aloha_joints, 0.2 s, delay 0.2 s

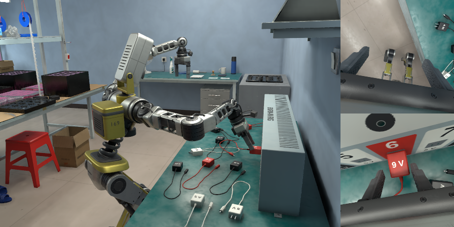R joints 128 89 -122 108 64 -86 70, 416 -525 85, 31 -39 -86, -78 -62 0, 54. L joints 139 8 -127 47 -38 106 -150, 497 123 331, 0 0 -100, 0 -100 0, 110. Torso joints 275. Base. Camera -607 -1383 605, 53 80 -27, 83 -56 -3
[2.423, 0.139, -2.224, 0.815, -0.658, 1.854, -2.621, 1.00, 2.240, 1.551, -2.126, 1.889, 1.123, -1.495, 1.227, 0.49, 0.275, 0.000, 0.000, 0.000]

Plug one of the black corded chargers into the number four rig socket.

[2.422, 0.139, -2.224, 0.814, -0.658, 1.854, -2.621, 1.00, 2.263, 1.483, -2.016, 1.981, 1.291, -1.478, 0.969, 0.51, 0.275, 0.000, 0.000, 0.000]
